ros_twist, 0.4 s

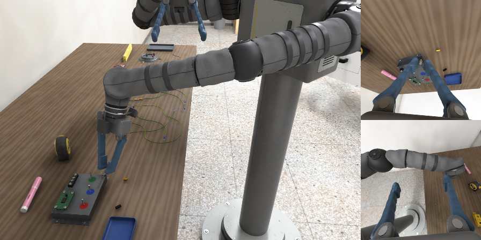R 421 -89 387, 47 62 -63, 78 -62 -2, 124. L 696 -82 50, 33 8 -94, -26 96 -1, 16. Camera 926 574 621, -52 -67 -53, -79 61 0

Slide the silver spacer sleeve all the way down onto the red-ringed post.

right_twist: {linear: {x: 0.000, y: 0.000, z: 0.000}, angular: {x: 0.00, y: 0.00, z: 0.00}}
right_gripper: {position: 0.124}
left_twist: {linear: {x: 0.000, y: 0.001, z: -0.001}, angular: {x: 0.00, y: 0.00, z: -0.01}}
left_gripper: {position: 0.016}
